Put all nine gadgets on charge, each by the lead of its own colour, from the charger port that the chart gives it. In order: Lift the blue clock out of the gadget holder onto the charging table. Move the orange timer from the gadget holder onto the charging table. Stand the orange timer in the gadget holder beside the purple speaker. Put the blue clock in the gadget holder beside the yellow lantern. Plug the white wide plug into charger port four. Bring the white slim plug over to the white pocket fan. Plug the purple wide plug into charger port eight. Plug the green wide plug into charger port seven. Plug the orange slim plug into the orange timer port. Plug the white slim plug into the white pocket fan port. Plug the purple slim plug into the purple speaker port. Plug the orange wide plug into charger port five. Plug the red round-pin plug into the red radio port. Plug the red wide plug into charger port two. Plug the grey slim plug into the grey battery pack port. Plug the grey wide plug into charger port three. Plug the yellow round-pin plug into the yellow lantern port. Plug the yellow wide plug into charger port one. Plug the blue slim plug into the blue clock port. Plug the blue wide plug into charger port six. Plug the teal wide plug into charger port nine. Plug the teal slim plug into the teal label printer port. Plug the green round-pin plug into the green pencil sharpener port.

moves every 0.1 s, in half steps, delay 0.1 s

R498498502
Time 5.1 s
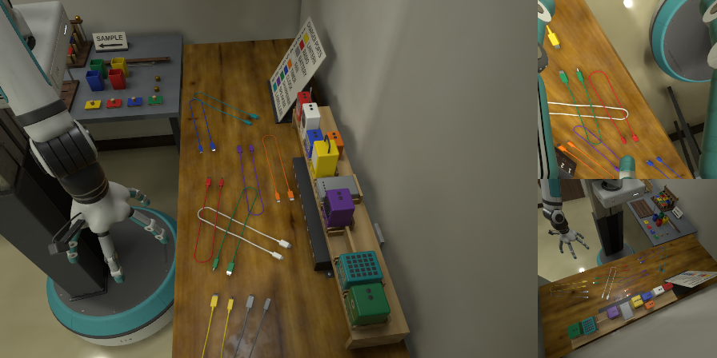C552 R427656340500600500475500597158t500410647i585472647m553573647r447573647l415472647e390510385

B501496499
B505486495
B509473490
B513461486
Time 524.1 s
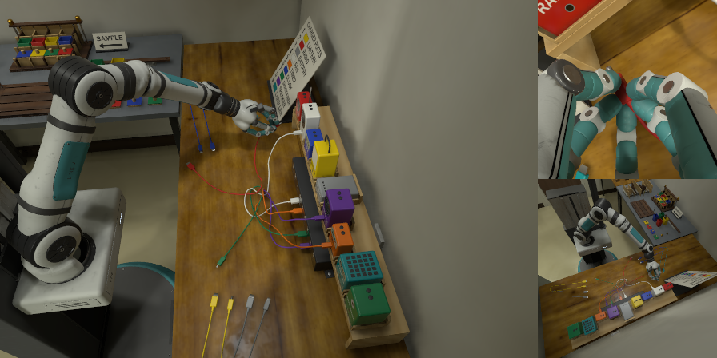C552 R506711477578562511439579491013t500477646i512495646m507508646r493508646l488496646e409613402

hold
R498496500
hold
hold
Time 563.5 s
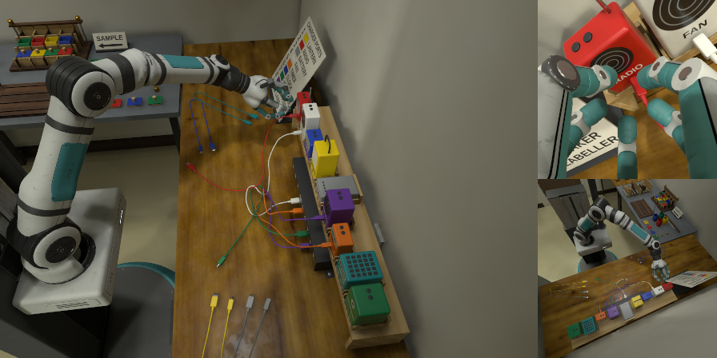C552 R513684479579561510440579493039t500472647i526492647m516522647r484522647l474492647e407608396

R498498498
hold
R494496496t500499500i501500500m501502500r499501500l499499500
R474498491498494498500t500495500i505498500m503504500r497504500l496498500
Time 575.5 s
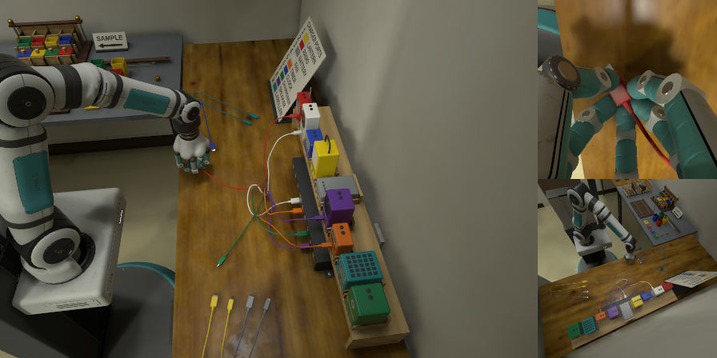C552 R443717438497600503572504430012t500475646i513495647m506507646r494507646l486495647e393594373

Ri489504494m494493495r507493495l510504494
Rt500502500i491503496m495495497r505495497l509503496
R500496498t500501500i492503497m496496498r504496498l507503497
Ri493503497m497497498r504497498l506503497
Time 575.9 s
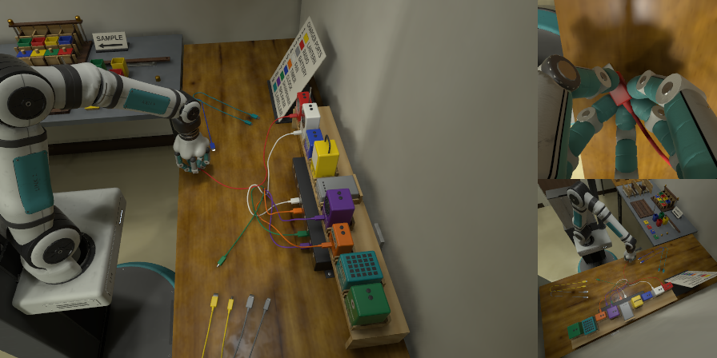C552 R443717438497600503572504430013t500475646i513495648m506507647r493507647l485495647e393594373

hold
Ri494502497m497497498r504497498l506502497
Rt500500501l505502498
Ri495502497r503497498
Rm497497498
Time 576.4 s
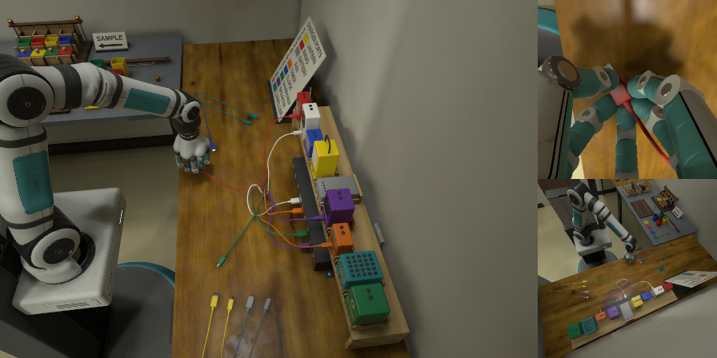C552 R443717438497600503572504430014t500475646i513495648m506507647r493507647l485495648e393594373

Ri494502497r504497498
Rt500502499i492503496m496495497r505495497l508503496
Rt500505498i487505494m493491495r508491495l512504494
R498496500t500508496i484506491m491489492r510489492l515505492
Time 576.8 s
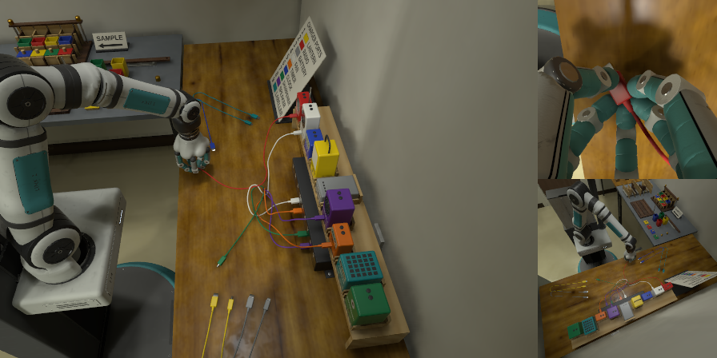C552 R443717438497600503572504430013t500475646i514495648m506507647r494507647l485495648e393594373

Rl515505492
Ri484506491m491489492r509489492
hold
hold
R502498496t500511495i480507488m488486489r512486489l519507489
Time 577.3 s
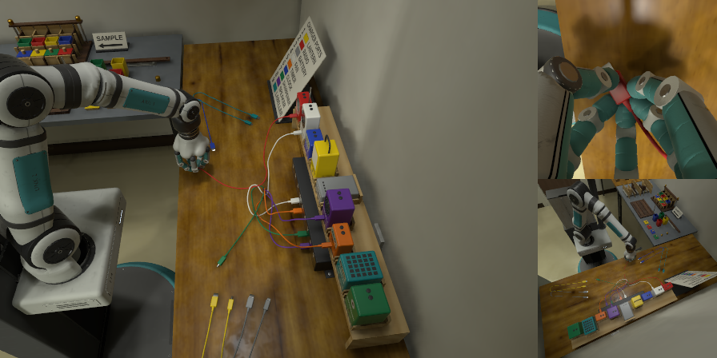C552 R443716439497600503572504430011t500475646i513496648m506506647r494506647l486495648e393594373

R504496492t500512495i479507487m488486488r512485488l520507488
R504496492
R504498492t500512494m488486488l520507487
hold
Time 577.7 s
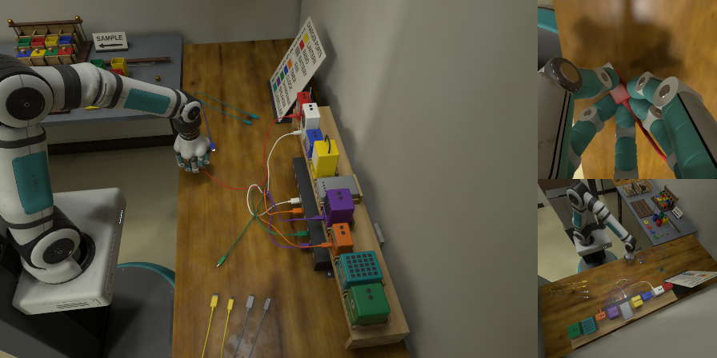C552 R444716437497600503572504430011t500475647i513496648m505505647r494505647l486495648e393594373

hold
R500498498
hold
R500496498502502500500
R506488496510508502500
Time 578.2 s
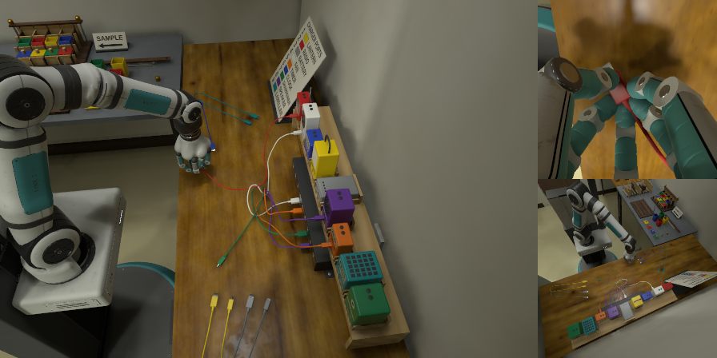C552 R445716437497600504571505429011t500475647i513496648m505505647r494505647l486495648e393594372

R512478492518516502500t500511495i480507488m489487489r512487489l519507489
R518470490528526503500
R522466489536532505500
R526466489540536505500i481506489m489487490r511487490l518506489
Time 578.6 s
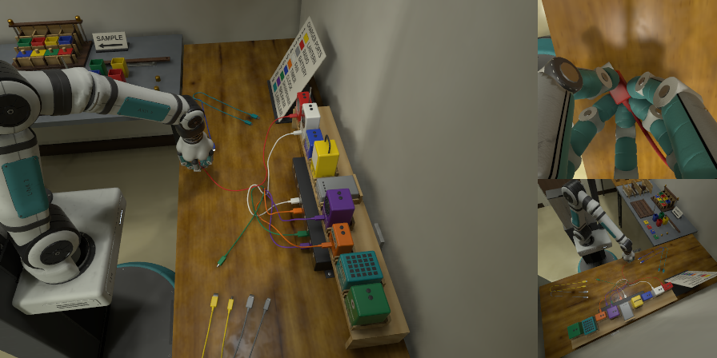C552 R449709436497596527555524420011t500475647i513496649m505505647r494505647l486495648e389591365

R526470489540540503500
R526474489538542501500
R528476489534542499500
R532480487532544497500m489488490
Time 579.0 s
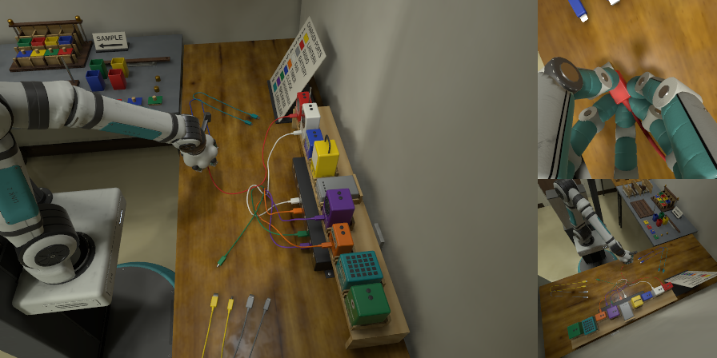C552 R456704435509585551528547416011t500475647i513495649m505505647r494505647l486495648e383590357

R534484487532544497500
R534488487528546495500
R536490489524550495500
R538490489520550497500
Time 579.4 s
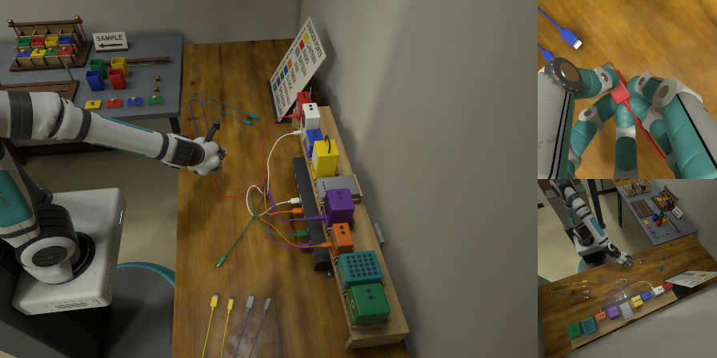C552 R464701433529574560504562422011t500475647i513495649m505505647r494505647l486495648e379589354

R538492487516548498500
R540492487510550502500
R542492487508552506500
R544494489508550508500
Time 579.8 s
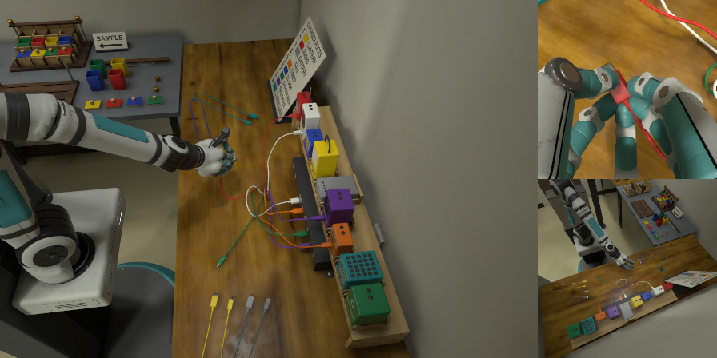C552 R473700430549570551474568431011t500475647i513495649m505505647r494505647l486495648e379589355

R544496489506548510500
R542496489506546510500
R538496491508542506500
R538496491508542504500
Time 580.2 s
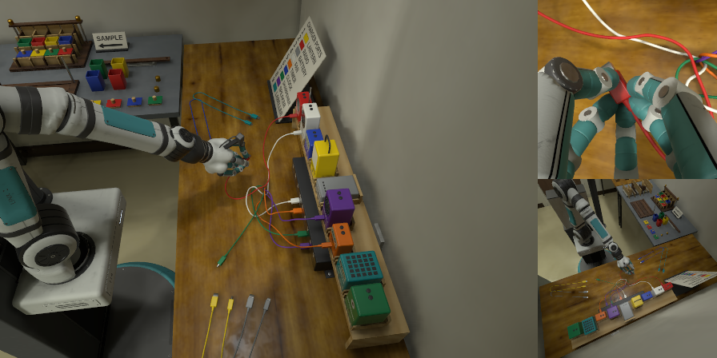C552 R484700428560572534446568451011t500475647i513495649m505505647r494505647l486495648e383590358

R546498489506546504500
R552504489506550508500
R556516489506550514500
R556528489505548520500
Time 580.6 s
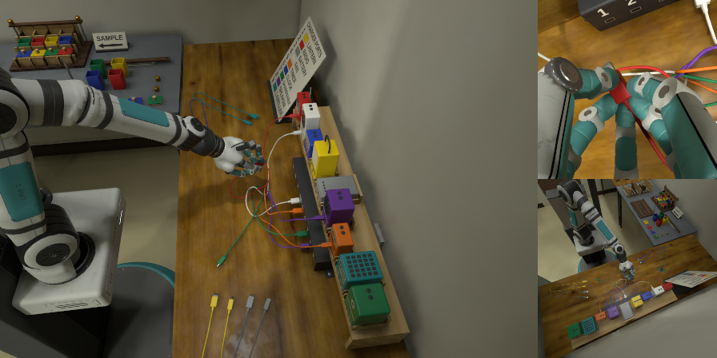C552 R494702425563575517429566474011t500475647i513495649m505505647r494505647l486495648e392592365

R548534491504536518500
R536534495502520512500
R520520497
R506506496
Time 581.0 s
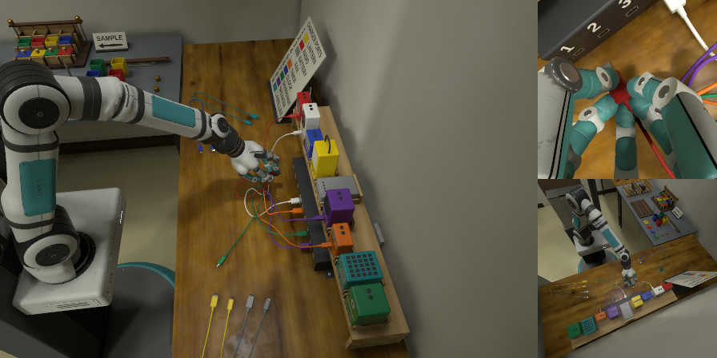C552 R503710424558581507419558489011t500475647i513495649m505505647r494505647l486495648e402596372

hold
hold
hold
hold
R510508500
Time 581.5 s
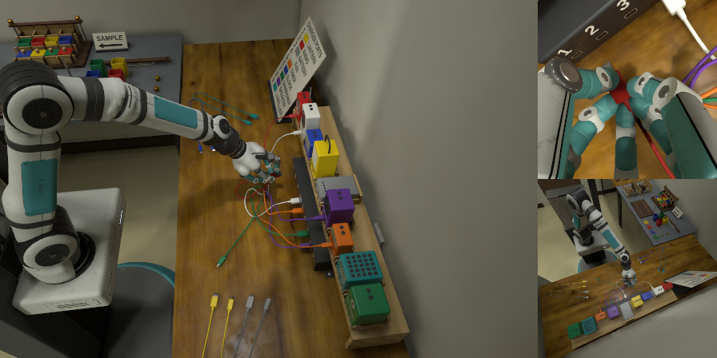C552 R503710424558581507420558489011t500475647i513495649m505505647r494505647l486495648e402596371

R520518501
R524522501
R524520503
R524522501
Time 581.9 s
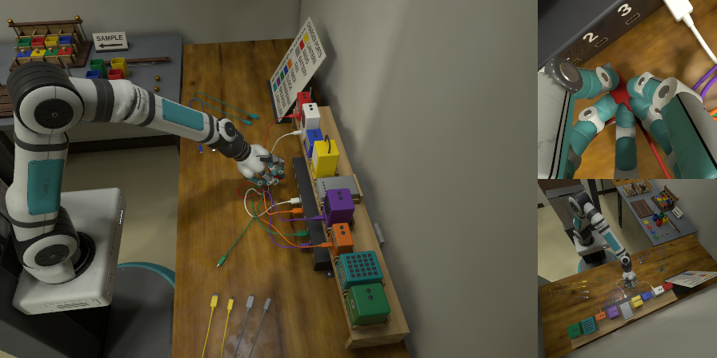C552 R507714425558581507420558489011t500475647i513495649m505505647r494505647l486495648e407599374

R522520501500502498500
R514512500
hold
hold
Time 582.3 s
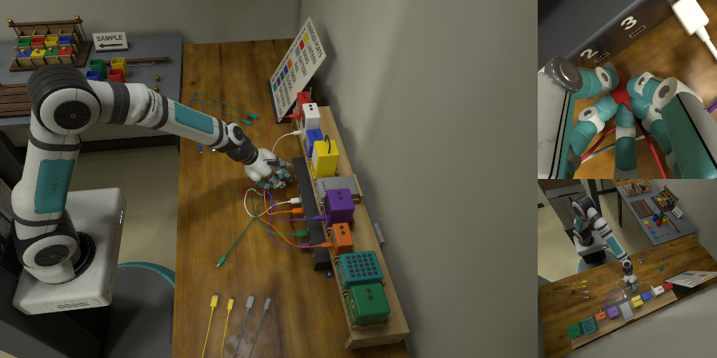C552 R511718425558581507420559489011t500475647i513495649m505505647r494505647l486495648e411601376

hold
hold
hold
R506500498502498500500
R512504498
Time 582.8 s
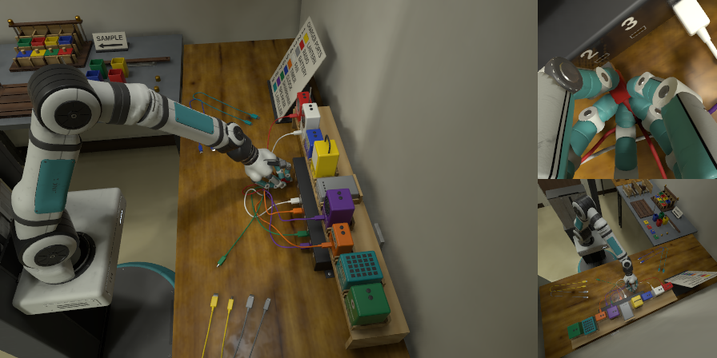C552 R511718425558581507420559489011t500475647i513495649m505505647r494505647l486495648e411601376

R510506500502500500500
R504504502
R500504502
R500502502
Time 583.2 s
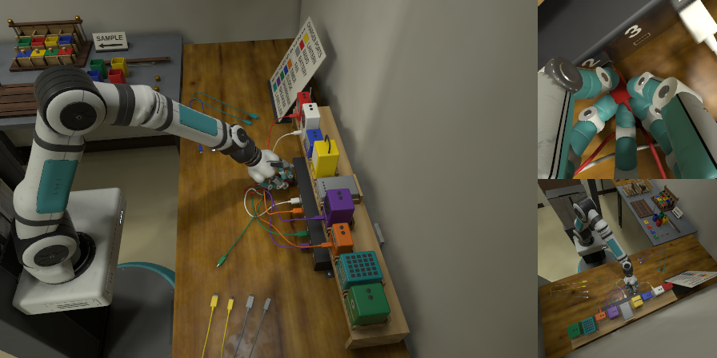C552 R513719425558581508420559490011t500475647i513495649m505505647r494505647l486495648e413602377

R500504500
R502506500
R502506500t500504498i484506490m491490492r510490492l516506491
Rt500502500i487504493m493493495r507493494l512504494
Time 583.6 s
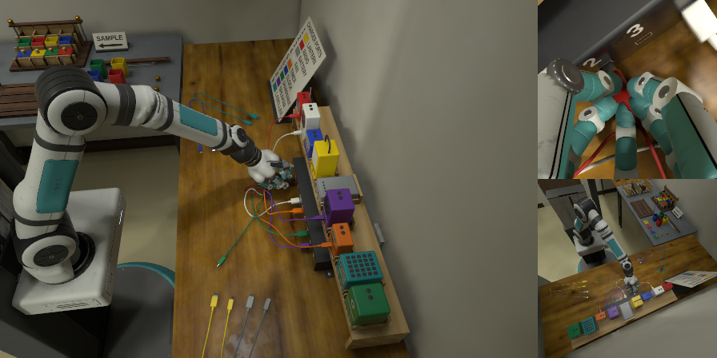C552 R513719426559580508420559490008t500479645i513496649m505505647r494505647l486495648e413602377

R502506500
R504504500t500503499i486505492m492491493r508491493l513505492
Rt500503499i485505491r509490492l515505491
R504504498t500504499i484505491m491489492r510489492l516505491
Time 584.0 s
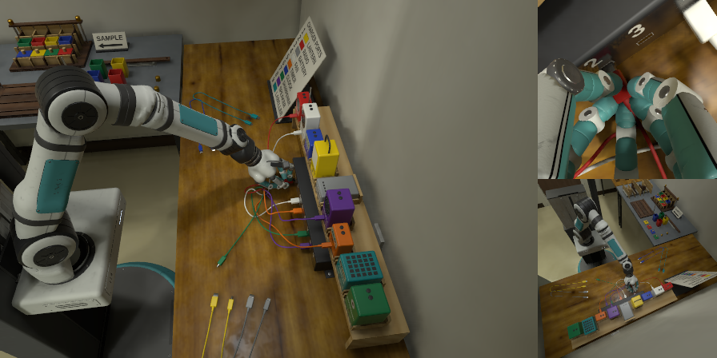C552 R514719426559580508420560490009t500479644i513496649m505506648r494506648l486496649e413602378

R504502498t500505498i482505489m490488491r510488491l517505490
Rt500506498i481506489m489487490r511487490l518506489
hold
hold
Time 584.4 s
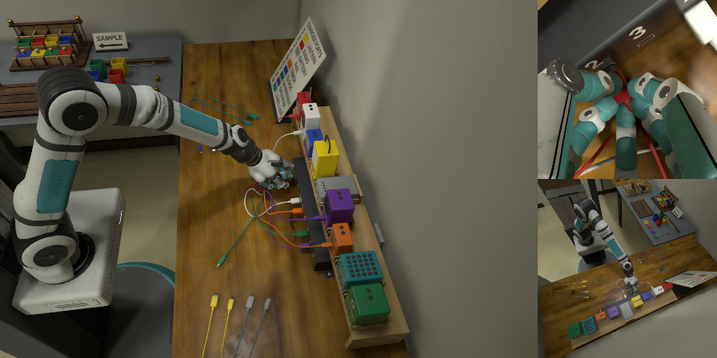C552 R514719426559580508420559490008t500480644i513496649m505506648r494506648l486496648e413602378

R504502498500500500500
R504500500500500498500
R504498500500500496500
R506496500502500496500m489486490r512486490l519506489
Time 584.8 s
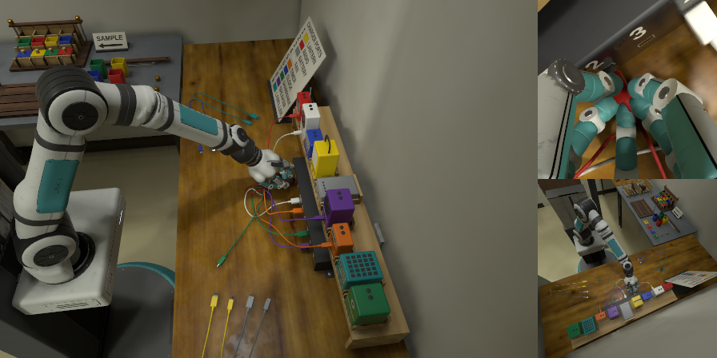C552 R514719426560579508421561490008t500480645i513497649m505506648r494506648l486496648e413602378

R506494500502500496500
R506492500500498496500m488485491r512485491
R506492500500498496500t500504498i480506488r513485491
Rm487485491r513485491
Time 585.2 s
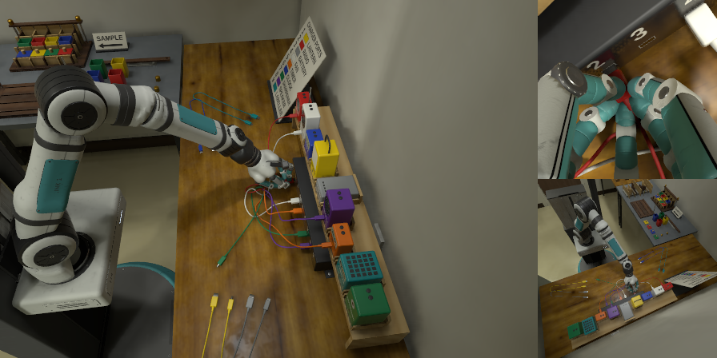C552 R514719426562578508422562489005t500484643i513496649m505505649r494505649l486496649e413602377

Rm487485491r513485490
Rm487485490r513485490l520506489
Rt500502499i478507486m486483488r514484488l521507487
R510494500t500502499i477507486m485482487r517483487l523507486
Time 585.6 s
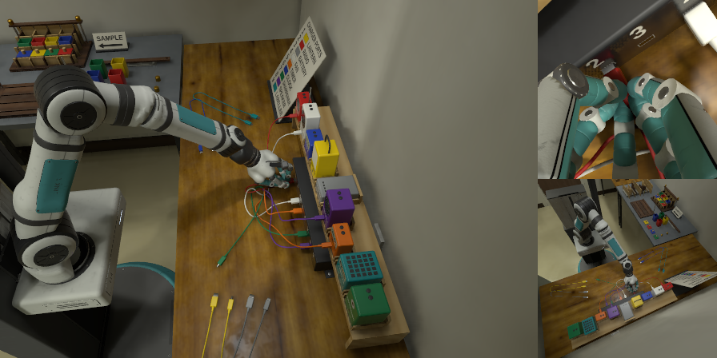C552 R514719426562578508422562489003t500486642i513496649m506504650r493504650l486495649e413602377

R510496500t500502500m484482487r517482487
R510498500t500502500
R512498500t500502499i476508485
Rt500503499m483482486r517482486l523508486
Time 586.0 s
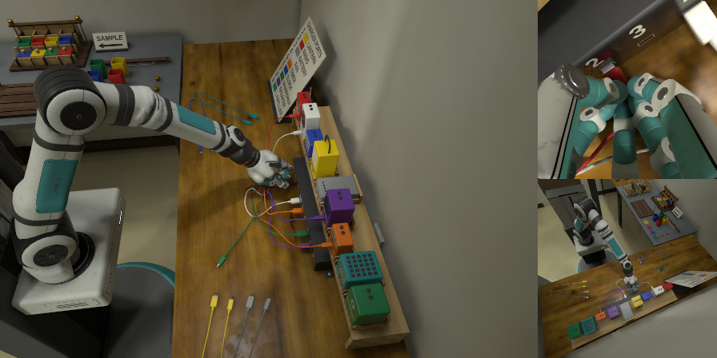C552 R514719426562578509423562489003t500486642i513496650m507503650r494503650l486495649e413602378

hold
hold
hold
hold
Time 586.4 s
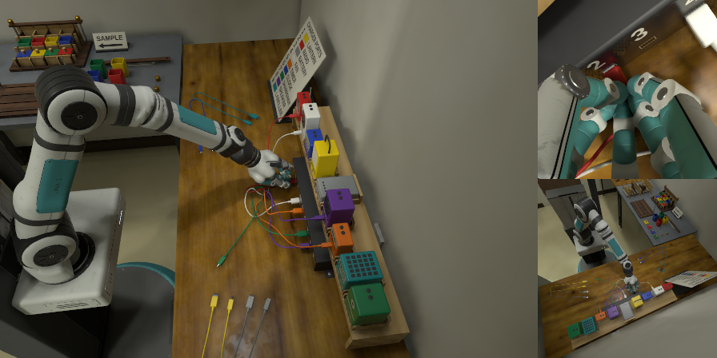C552 R514719426562578509423563489002t500487642i513495650m507502650r494502650l487495649e413602378

hold
R510500500
R512498500
R514498500t500502499i476508485m483484487r516484487l522507486
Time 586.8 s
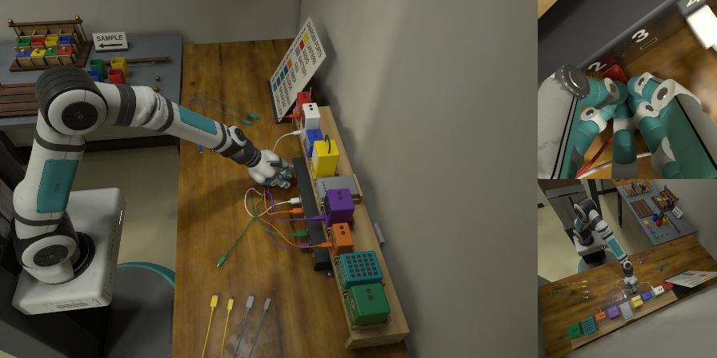C552 R515719426562578509423563489002t500487642i513496650m507503650r494503650l487496649e413602378

R514498500
R514498500i475508484m483482486r517483486
hold
hold
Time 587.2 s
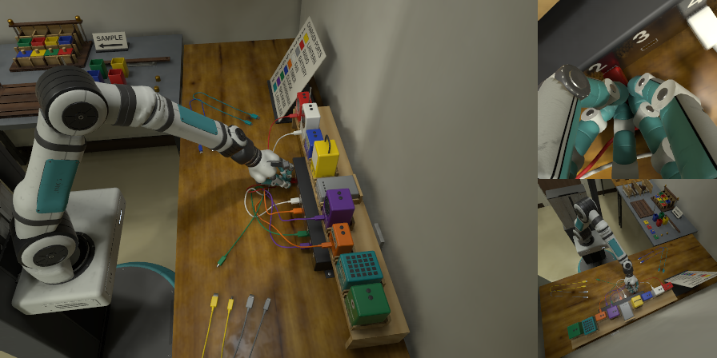C552 R515719426562578509423563489002t500487642i513496650m506503650r493503650l487496649e413602378

R506496498
R500498498
R498498498r517482486l523508485
R496498498
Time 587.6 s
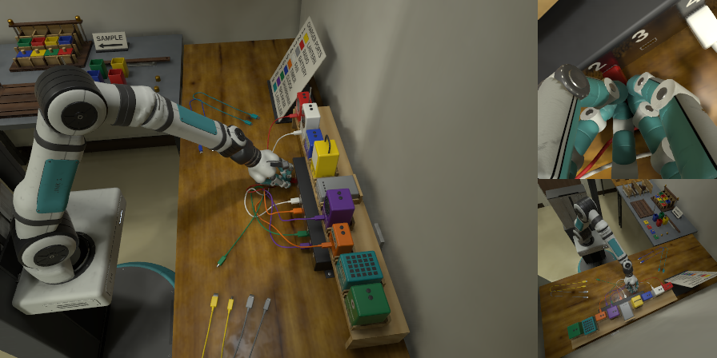C552 R514719426562578509423563489002t500486642i513495650m506502650r493502650l487495649e413602377

R496498498t500503499
R496498498r517484487
hold
hold
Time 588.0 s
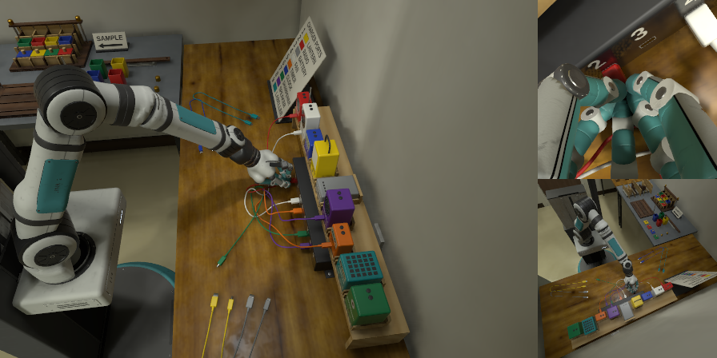C552 R514719426562578509423563489003t500485643i513493650m507500649r494501649l487495649e412602377

Rt500503499i478510486m484487489r515487490l520507488
Rt500501499i480509488m485490491r513490491l518507489
Rt500502499i478509487m484488490r514488490l520507488
R502500498t500505498i475510484m482485487r516485488l523508486
R506500498t500504499i477510486m483487489r515487490l521508487
R510500500t500505498i475511484m482485487r517485488l524509485
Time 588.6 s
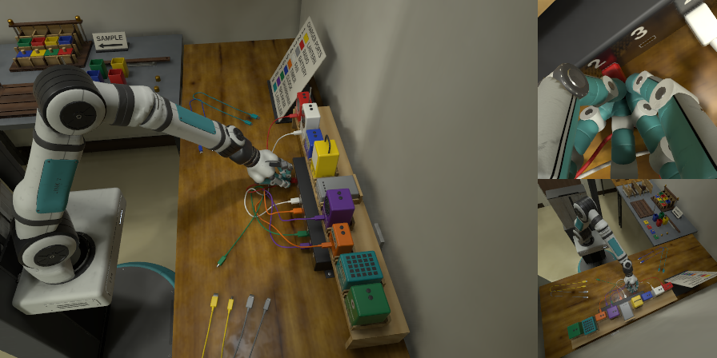C552 R514719426562578509423563489003t500485643i513494650m507500649r494500649l486494650e412602377

R514500500t500501500i480509488m485490491r513490492l519507489
R516500500t500498501i484507491m488493494r510493494l515506492
R518500500i484506492
Rt500498501i482506491m488490492r511491493l516504491
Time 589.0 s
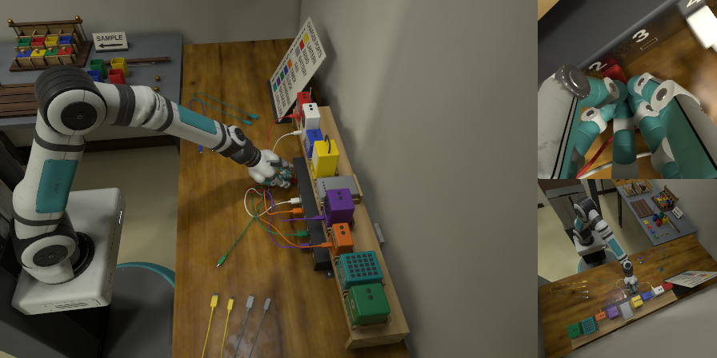C552 R515719426562578509423563489004t500485643i513496650m507503650r493503650l486497650e413602378

Ri481506490m487488491r513488491l518504490
Rt500502499i480506489m486487490r514487490l518503490
Rt500503499i479506488m485485489r514486489l519503489
Rt500503499i478506487m484484489r515485489l520503489
Rt500503499i476507486m484483488r516484488l522504488
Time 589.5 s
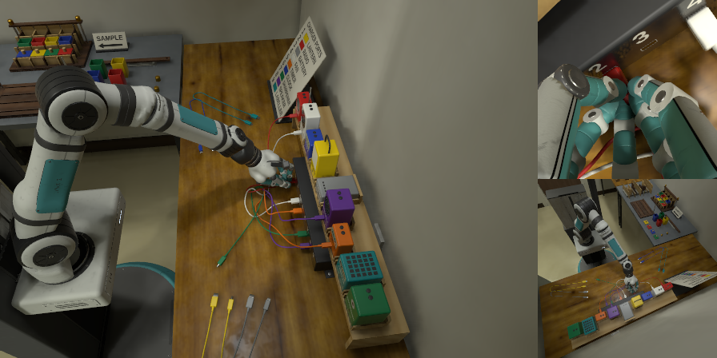C552 R515719426562578509423562489004t500486643i513497650m507504650r493503650l487499649e413602378

R510498500t500504498i475507485m483482486r517482486l523504486
R504500500t500505498i473508485m481481485r517481485l524505485
R502500498t500505497i471509484m480480484r518480484l525506484
R500500498t500506497i470509482m480479483r519480483l527507483
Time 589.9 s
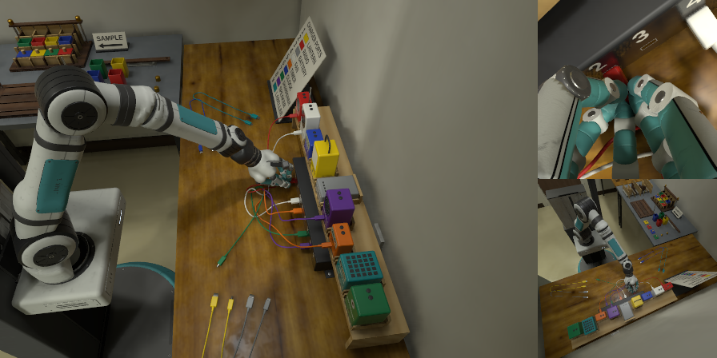C552 R514719426562578509423563489002t500486643i513496651m507503650r494502650l486497649e413602377

R498500498t500507496i469510481m479479482r520479482l529508481
R496500500i469511480m479479482r520479482
hold
hold
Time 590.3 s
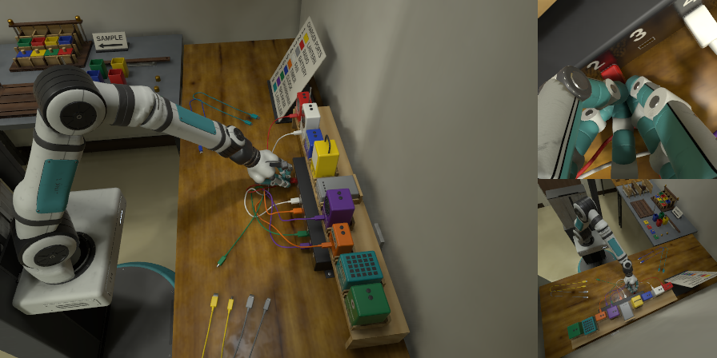C552 R514719426563578509423563489001t500488642i511495652m507501649r494501649l485495650e412602377

R502500500
R504500500i470511480m481480483r519480483
Rt500502499i479508486m486487489r513488489l522507486
Rt500495502i497502493m498503496r502504496l506502493
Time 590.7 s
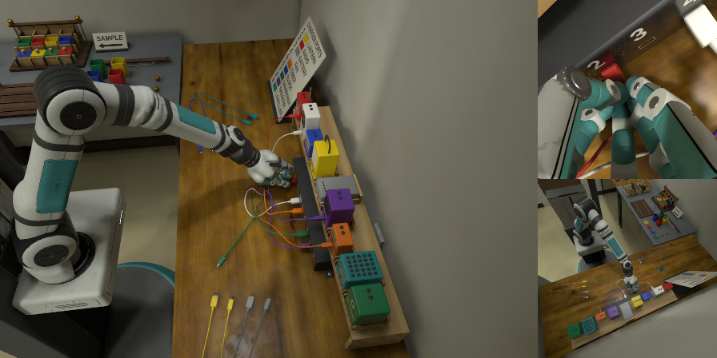C552 R514719426563578508423563489001t500488642i511495652m507501650r494501649l485495650e412602377

Rt500490504i509498496m504511496r496511496l495498496
Rt500489505i510497496m508517497r492518498l494498497
R498502498t500490505i509497496m509518497r491519498l494497499
Rt500494503i505498499m505512500r494512500
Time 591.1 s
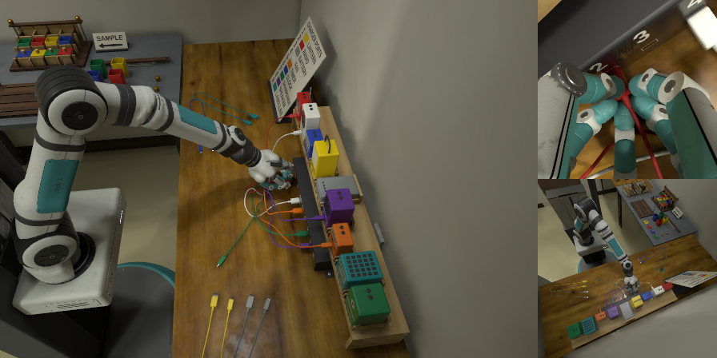C552 R515719426562578509423563489020t500479646i519494647m511512646r490513646l481494646e413602378

Ri502500500m503507500r498504500
Rt500498500i502500501m502505501r498504502l498499500
R498496498t500501499i501500501
R498490498t500500499i502499500m503505502r497505502l498499500
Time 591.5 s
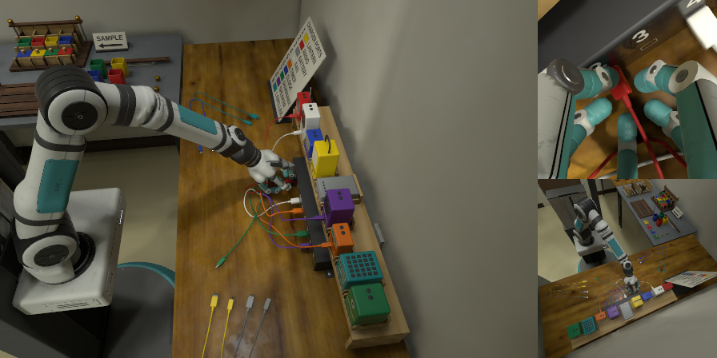C552 R515718426562578509423563489033t500475647i523493646m514520645r486519646l478493646e413602377

R494484498t500500499i501499500m503504502
R488474498t500498500i502499500m503503502r498503501l497499501
R484462496t500498500m500499501r499501500
R482456496i502499500m499498500r500499500l498500500
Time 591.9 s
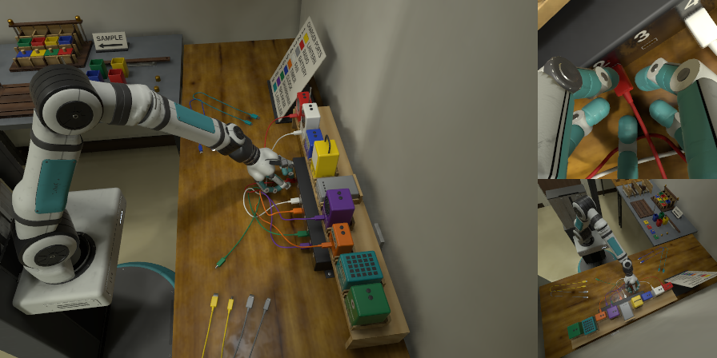C552 R513713426562578509423563489040t500474647i524492646m517524647r484523647l476492647e409599375

R486472498
R494490498
hold
hold
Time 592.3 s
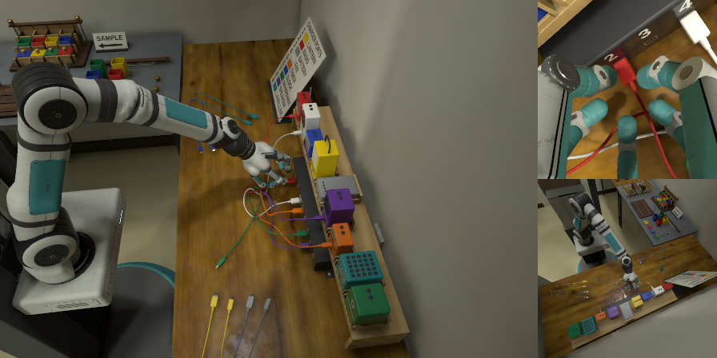C552 R511710426562578509423563489038t500473647i526491646m516523647r484522647l475492646e406598374

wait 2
R500496498
hold
R498496498
hold
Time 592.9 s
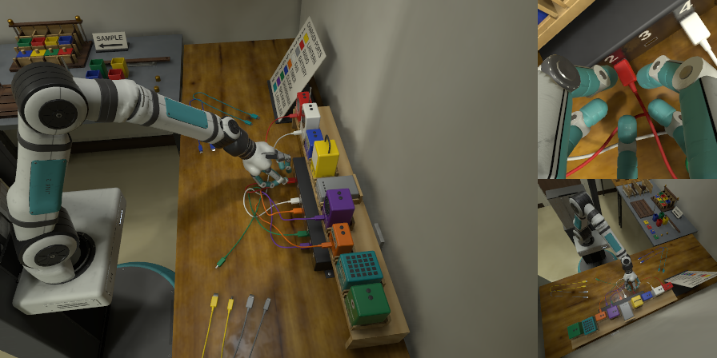C552 R511710426562578509423563489038t500473647i526491646m516522647r484522647l475492646e406598374

hold
hold
R482480488500496496500t500497500i503499500m502502500r498503500l496499500
R465460473500490492500t500493500i507498500m504505500r496506500l493498500
R449440449498478486500
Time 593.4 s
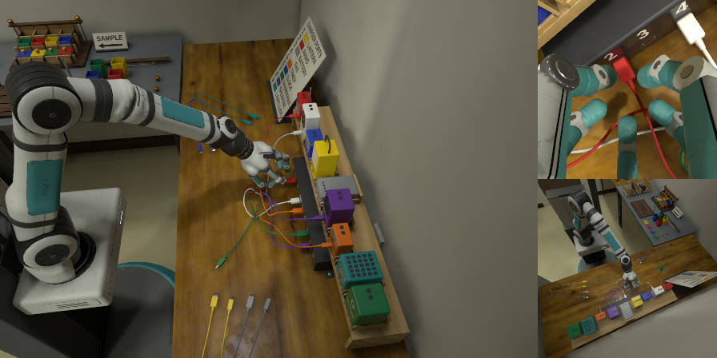C552 R507706423564576511425565487044t500470647i528491646m517524647r483524647l472491646e401595370

R442436429498468484500
R452454419496468486500l498499500
R472478415492472490500
R482492410490472494500
